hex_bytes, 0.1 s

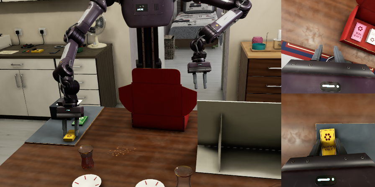R -347 628 1193, -4 94 -34, -99 0 12, 42. L 273 512 1410, 1 90 -44, -100 0 -2, 34. Base. Camera 658, -2 35 93, 100 5 0

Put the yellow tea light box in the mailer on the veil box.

8477FA752800800800A3E800800800800800800B05800800800
